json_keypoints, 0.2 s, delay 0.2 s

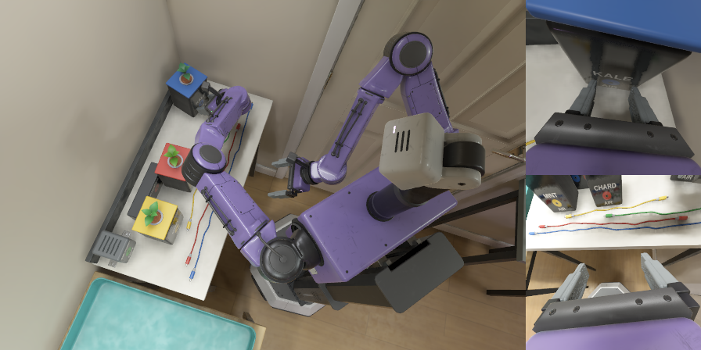R 285 88 989, 42 53 -74, 78 -63 0, 94. L 687 127 894, 60 29 -74, 43 -90 0, 58. Base. Camera 70 362 1967, 24 -24 -94, -52 -85 8
{"right": {"points": [235.1, 24.4, 1077.9, 241.0, 123.3, 989.3, 329.8, 51.9, 988.8]}, "left": {"points": [614.3, 92.9, 983.5, 703.4, 92.2, 894.2, 670.0, 162.7, 894.5]}, "base": [0.0, 0.0, 0.000]}

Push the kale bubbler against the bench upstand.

{"right": {"points": [236.1, 25.0, 1077.8, 241.8, 123.8, 989.2, 330.7, 52.4, 988.6]}, "left": {"points": [631.0, 81.0, 982.4, 720.0, 89.1, 893.4, 679.7, 155.9, 893.3]}, "base": [0.1, 0.0, 0.000]}
